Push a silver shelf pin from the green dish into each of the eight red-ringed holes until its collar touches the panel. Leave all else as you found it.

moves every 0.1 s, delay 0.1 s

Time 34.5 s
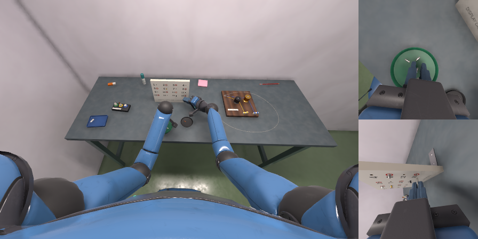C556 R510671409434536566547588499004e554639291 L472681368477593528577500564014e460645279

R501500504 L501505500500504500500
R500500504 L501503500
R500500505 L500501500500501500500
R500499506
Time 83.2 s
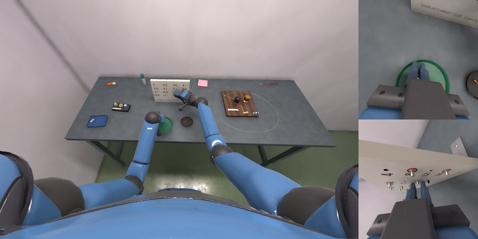C556 R494663413434536566547589499014e547635296 L468685376499584554600500502009e453649267

hold
R500500500
R500500499 L500499500
R500500495 L500493500500501499500
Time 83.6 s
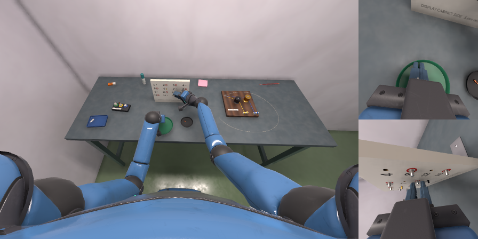C556 R494663413434536566547589499014e547635296 L468685376499584554600500502004e453649266

R499499490 L502487502499501498500
R498499484 L508480510498501493500
R498498480 L515475518496502489500
R497497475 L519477523495502486500
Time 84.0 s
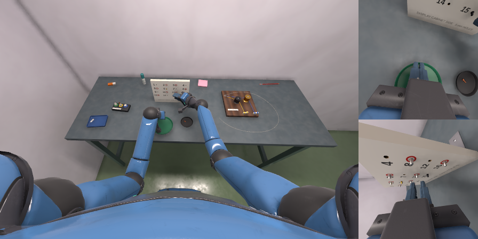C556 R494663408434536566547588498014e548638291 L471678379507585552600492500004e453649270

R496497471 L521480525495502484500
R495497470 L521481526495503484500
R494495471 L521481526495503484500
R494495475 L521482525495502485500
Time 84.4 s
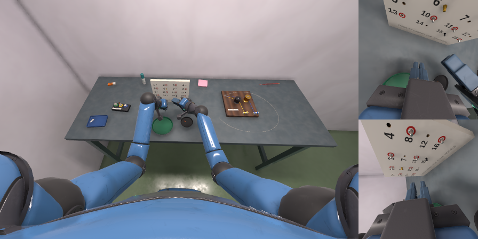C556 R492661395434536566547588498014e549644279 L480669390529585545595469498004e454643285

R496497480 L520484523496502487500
R498498487500499500500 L514488517497502492500
R498498492 L508493509499501496500
L503497504500500498500
